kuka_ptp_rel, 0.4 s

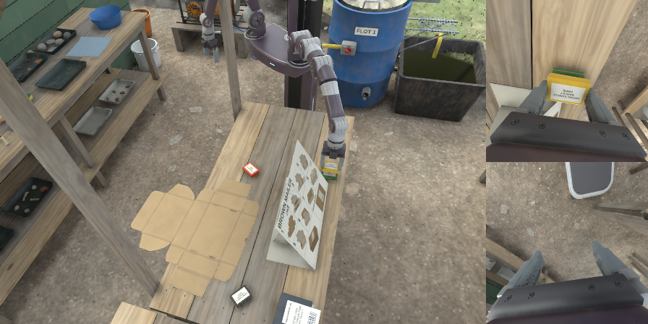R joints 17 9 18 128 1 22 -18, 331 -267 165, 4 0 -100, 0 100 0, 94. L joints 63 71 3 48 6 49 -29, 348 708 61, 14 10 -99, -61 79 0, 71. Torso joints 776. Base. Camera 1187 1310 1288, -34 -55 -76, -79 61 -8

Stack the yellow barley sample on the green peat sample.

R: PTP_REL {A1 0.07, A2 -0.02, A3 0.02, A4 0.04, A5 0.05, A6 -0.05, A7 -0.11}
L: PTP_REL {A1 -0.24, A2 4.86, A3 -1.07, A4 -4.38, A5 -0.09, A6 0.55, A7 0.34}
L: GRIP(63.0)
